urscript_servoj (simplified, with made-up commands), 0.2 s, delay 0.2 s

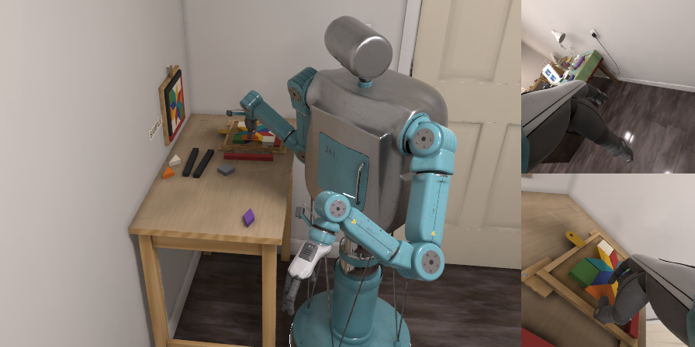R joints -11 6 80 122 -11 -102 54, 3 -620 49, 2 -1 -100, -70 -71 -1, 18, tips 17 24 107, 17 69 108, 6 45 63. L joints 37 26 -23 119 13 -107 44, 507 242 149, 0 0 -100, -95 -31 0, 96, tips 15 12 123, 21 -106 124, 4 -106 125. Torso joints 305. Base. Camera 1147 914 1052, -52 -67 -53, -79 62 0
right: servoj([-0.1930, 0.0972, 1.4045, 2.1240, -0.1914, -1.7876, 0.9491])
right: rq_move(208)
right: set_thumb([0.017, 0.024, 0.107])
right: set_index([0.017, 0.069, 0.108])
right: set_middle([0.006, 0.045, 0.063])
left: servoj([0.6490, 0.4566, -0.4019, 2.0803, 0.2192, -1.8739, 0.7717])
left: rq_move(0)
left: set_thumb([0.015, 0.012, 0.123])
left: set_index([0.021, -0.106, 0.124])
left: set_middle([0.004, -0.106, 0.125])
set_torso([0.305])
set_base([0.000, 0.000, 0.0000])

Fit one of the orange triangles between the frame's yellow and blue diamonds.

right: servoj([-0.2148, 0.0759, 1.4477, 2.1013, -0.1675, -1.7354, 0.9392])
right: rq_move(249)
right: set_thumb([0.017, 0.029, 0.105])
right: set_index([0.018, 0.064, 0.106])
set_base([0.000, 0.000, -0.0001])
